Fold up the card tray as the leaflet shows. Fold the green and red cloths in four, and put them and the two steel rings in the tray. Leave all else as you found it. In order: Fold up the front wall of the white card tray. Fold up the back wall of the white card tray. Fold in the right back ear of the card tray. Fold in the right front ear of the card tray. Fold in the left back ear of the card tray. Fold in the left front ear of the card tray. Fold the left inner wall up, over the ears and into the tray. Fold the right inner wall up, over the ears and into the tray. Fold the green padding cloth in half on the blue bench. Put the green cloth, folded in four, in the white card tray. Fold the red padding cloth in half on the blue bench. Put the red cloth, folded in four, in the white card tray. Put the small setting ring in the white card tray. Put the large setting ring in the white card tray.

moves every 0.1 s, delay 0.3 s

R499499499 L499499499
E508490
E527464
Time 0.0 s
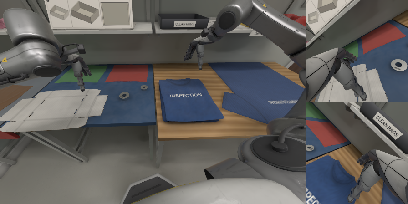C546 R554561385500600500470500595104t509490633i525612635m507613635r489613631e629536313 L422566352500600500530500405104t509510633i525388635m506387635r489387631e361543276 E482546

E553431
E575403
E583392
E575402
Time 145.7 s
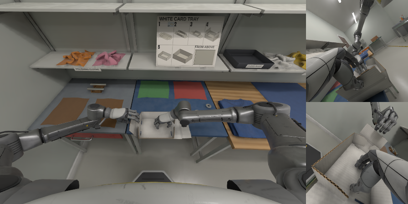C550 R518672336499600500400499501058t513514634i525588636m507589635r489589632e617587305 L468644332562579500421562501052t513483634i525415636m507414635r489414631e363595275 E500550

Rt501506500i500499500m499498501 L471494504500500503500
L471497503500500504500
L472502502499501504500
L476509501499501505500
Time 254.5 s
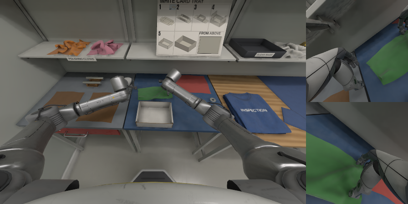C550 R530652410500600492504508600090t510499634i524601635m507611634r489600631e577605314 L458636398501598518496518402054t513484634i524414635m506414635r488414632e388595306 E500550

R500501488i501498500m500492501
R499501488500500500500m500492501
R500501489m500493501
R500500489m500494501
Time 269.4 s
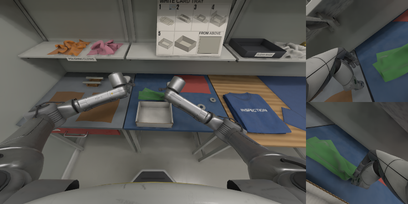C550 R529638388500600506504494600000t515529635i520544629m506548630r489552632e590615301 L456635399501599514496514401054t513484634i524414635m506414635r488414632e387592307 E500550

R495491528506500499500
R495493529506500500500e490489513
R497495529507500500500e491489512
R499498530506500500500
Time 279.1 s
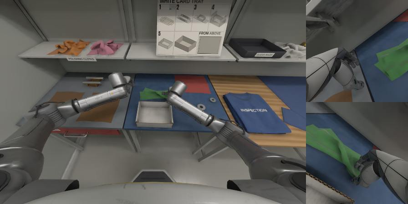C550 R534652386501600498504502600031t516534634i525581635m506582635r489582631e593617297 L456635399501599514496514401054t513484634i524414635m506414635r488414632e387592307 E500550

R501500502t498487500i500509500m500508500r500509500
R500499502t498488500i500511500m500511500r500511500
R500499503t498488500i499513500m500512500r500511500
R500500503t498489500i499514500m500513500r500511500
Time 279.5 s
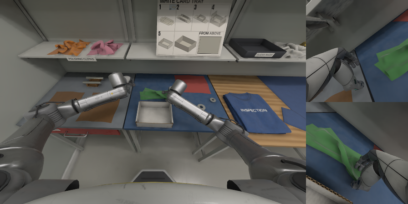C550 R534652387501600495504505600045t514521634i525582635m506582635r489583631e592616298 L456635399501599514496514401054t513484634i524414635m506414635r488414632e387592307 E500550

R501500503t498489500i500512500m500512500r500511500
R501499503i500510500m500510500
R501499503i500506499m500508500
R501500503i500501500
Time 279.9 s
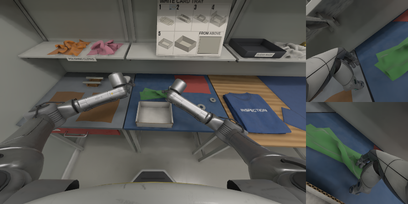C550 R534652388501600495504505600074t511506634i524598636m506596635r489597631e591616299 L456635399501599514496514401054t513484634i524414635m506414635r488414632e387592307 E500550

R501500503i500498500
R500500503
R500500503i500498500m500501500
R501500503m501500500
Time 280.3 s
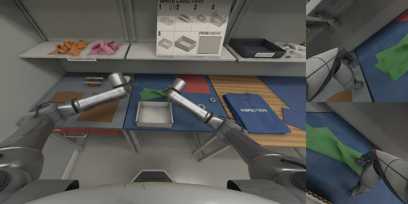C550 R535652390501600496504504600088t510500634i525605635m506604635r489602631e591615300 L456635399501599514496514401054t513484634i524414635m506414635r488414632e387592307 E500550

R501500502
R500500501m500499500
hold
Rm500499501
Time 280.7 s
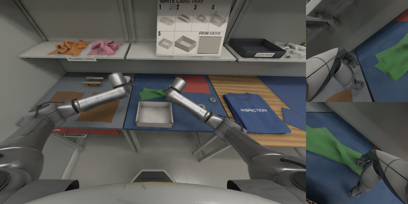C550 R535652392501600496504504600086t510500634i525602635m507604635r489602631e590615301 L456635399501599514496514401054t513484634i524414635m506414635r488414632e387592307 E500550

Rm500499501
R501498499
R501489499501501500500
R500479500502502500500m500499500
R499475501503504500500e499493508
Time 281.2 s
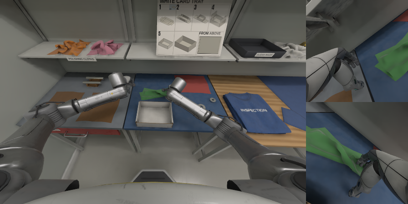C550 R535652392501600496504504600086t510500634i525602635m507603635r489602631e590615301 L456635399501599514496514401054t513484634i524414635m506414635r488414632e387592307 E500550

R498477501503504500500
R498486501501503500500
R499494500500501500500
R500499499
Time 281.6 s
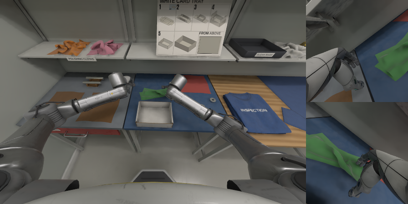C550 R535644392501600499508501600085t510500634i525602635m507602636r489602631e591613302 L456635399501599514496514401054t513484634i524414635m506414635r488414632e387592307 E500550

hold
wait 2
R496496502500504500500t500501500i500497500m500497500r500496500
R493494505500508500500t501504500i500493500m500493500r500493500
R491493506500510500500t501508500i500490500m500490500r500490500
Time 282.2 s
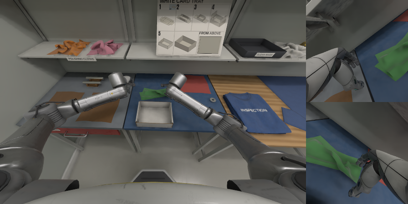C550 R534641393501600500509500600085t510500634i525602635m507602636r489602631e590612303 L456635399501599514496514401054t513484634i524414635m506414635r488414632e387592307 E500550

R490492506501510500500t501509500i500489500m500489500r500489500
R491493505501510500500t501509500i500495500m500490500r500495500
R491493505500510500500t501509500i500495500m500495500r500495500
R491493506500510499500t500500499i500498500m500499500r500497500
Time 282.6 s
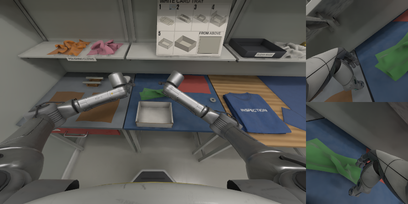C550 R532640395500600499519501598075t511504634i525595635m507596636r489596631e585612306 L456635399501599514496514401054t513484634i524414635m506414635r488414632e387592307 E500550

R491493506500509499500t500511499i500490499m500496499
R494495503t500499500i500498500m500498500
Rt500502500i500499500m500499500
Ri500503500
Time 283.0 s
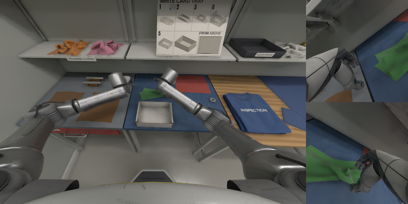C550 R528637398500600500533500594057t513514634i525588635m506587636r489588631e577611310 L456635399501599514496514401054t513484634i524414635m506414635r488414632e387592307 E500550

hold
Ri500501500
hold
Ri500502501m500499500
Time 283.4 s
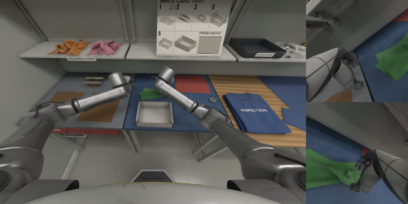C550 R526636399501600499537500593053t513516634i525585635m506586635r489587631e574610311 L456635399501599514496514401054t513484634i524414635m506414635r488414632e387592307 E500550

Rt499494501i498508502m499488495r500493498
Rt497485501i495514501m499472479r499472486
Rt496479500i494521499m500465459r500460465
Rt497481498i494518497m501475454r501466450
Rt498488498m501489467r501485458
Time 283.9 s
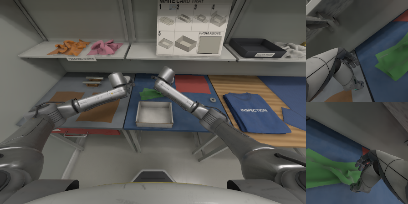C550 R526636399501600499537500593056t512513635i524591637m506578633r489582630e574610311 L456635399501599514496514401054t513484634i524414635m506414635r488414632e387592307 E500550

Rm501497488r501497476
Rm500500495
Rr500500496
Rr500500498
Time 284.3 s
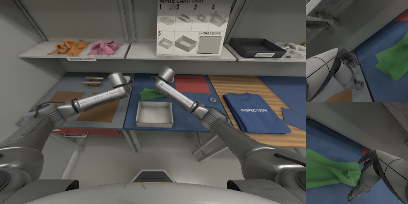C550 R526636399501600499537500593072t509491633i517611634m506547583r489543578e574610311 L456635399501599514496514401054t513484634i524414635m506414635r488414632e387592307 E500550

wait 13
R500500500499499501500t501504501i500493502
R500502501498497501500t501508501i499489502
R500502502498495501500t502510501i500487501
R500502502497495501500t502510500i500489500
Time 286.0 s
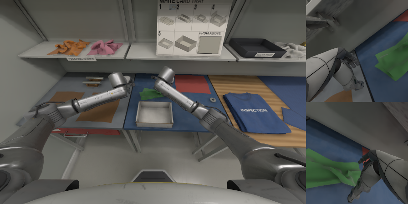C550 R526636399501600499537500593073t509490633i517612634m506547580r489543572e574610311 L456635399501599514496514401054t513484634i524414635m506414635r488414632e387592307 E500550

R500501502497496500500t502509500i500491500
R500501502498496500500t502509500i500491500
R500501502498495501500t502510500i500490500
R500502502497495501500t502510500i500490500
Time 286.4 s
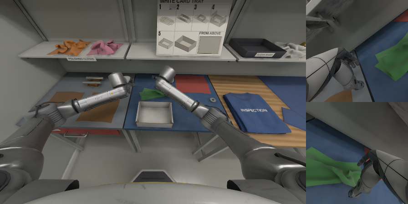C550 R526637399500600496532504595056t510501634i517597636m506547580r489543572e574609312 L456635399501599514496514401054t513484634i524414635m506414635r488414632e387592307 E500550

R500502502497495501500t502510500i500490500
R500502502498495501500t502510500i500489500
R500501502498496501500t502508500i500494500
R500501502497496501500t501507500i499494500
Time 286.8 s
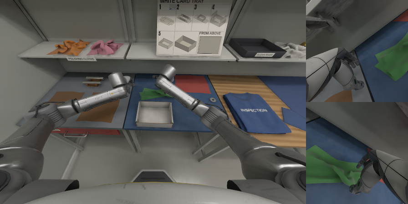C550 R525639401500600492525508596038t512512634i516586636m506547580r489543572e574607313 L456635399501599514496514401054t513484634i524414635m506414635r488414632e387592307 E500550

R500501502497495501500t500497500i500497499
R500501501498495501500t500506499i501488498m500500499r500500498
R500502501498496501500t500501500i500499500m500500501r500500499
R500502502497496501500t501505500m500500501r500500501
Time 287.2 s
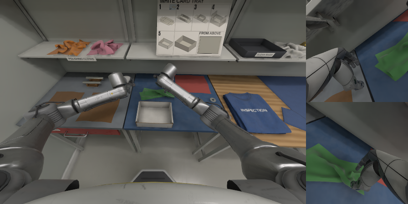C550 R525640402499599487518513597023t514523634i516577636m506547580r489543572e574606314 L456635399501599514496514401054t513484634i524414635m506414635r488414632e387592307 E500550

R499502502497495500500i500501500m500500501r500500501
R499501502498495500500t501512498i501489497m500500497r500500498
R499501502498496501500t500502500i499501500m500500499r500500499e500492505
R500502501498496501500i499504501r500500501
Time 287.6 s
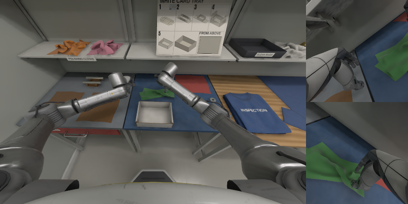C550 R525641403499599484512516598018t514525634i517571635m507547580r489543570e574604315 L456635399501599514496514401054t513484634i524414635m506414635r488414632e387592307 E500550

R501504500m500500502r500500502
R500506499m500500501r500500501
R500507499500500500500t500499500
R501507499i500501500
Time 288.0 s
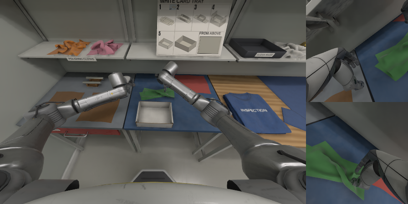C550 R524642404500598480505520598013t515530634i516571635m507547579r489543570e574602317 L456635399501599514496514401054t513484634i524414635m506414635r488414632e387592307 E500550

R501507499
R501507499
R500507499
R500507498
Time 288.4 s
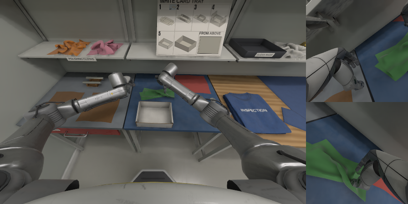C550 R524645404500598479504521598016t515528634i516573636m507547580r489543572e574603317 L456635399501599514496514401054t513484634i524414635m506414635r488414632e387592307 E500550

R501507498
R501506499
hold
hold
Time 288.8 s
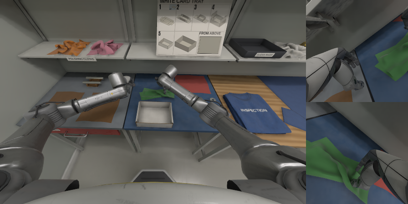C550 R524649404500598479504521598016t515528634i517574636m507547580r489543572e573604316 L456635399501599514496514401054t513484634i524414635m506414635r488414632e387592307 E500550

R501499499
hold
hold
hold
